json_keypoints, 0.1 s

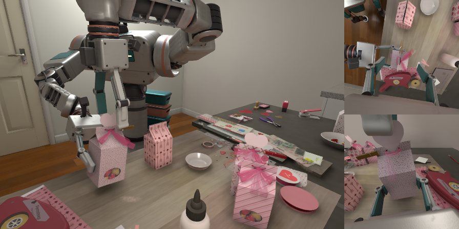R 683 337 839, 42 84 -33, 91 -38 19, 72. L 668 355 968, -2 -2 -100, 44 90 -3, 104. Camera 1026 663 1133, -87 -35 -33, -38 92 3
{"right": {"points": [632.3, 236.4, 879.2, 641.2, 355.0, 830.3, 724.9, 319.9, 847.8]}, "left": {"points": [670.7, 357.2, 1087.8, 694.9, 410.7, 966.2, 640.8, 299.4, 969.4]}}

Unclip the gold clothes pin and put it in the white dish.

{"right": {"points": [637.9, 240.0, 895.1, 647.1, 360.3, 851.5, 728.7, 321.0, 854.6]}, "left": {"points": [632.6, 374.6, 1098.8, 651.9, 412.0, 978.8, 613.9, 337.2, 978.8]}}
